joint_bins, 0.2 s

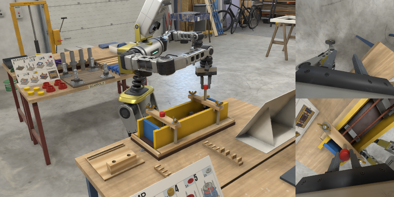R joints 94 24 -87 90 -87 95 125, 463 -69 1041, 1 -1 -100, -85 -53 -1, 29. L joints 84 102 -77 130 -84 95 110, 269 399 1031, 0 0 -100, 99 -15 0, 50. Torso joints 450. Base. Camera 857 -1526 1604, -43 81 -39, 89 45 -5

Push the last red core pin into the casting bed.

118 129 122 130 119 118 129 1 128 128 128 128 128 128 128 117 128 128 128 128
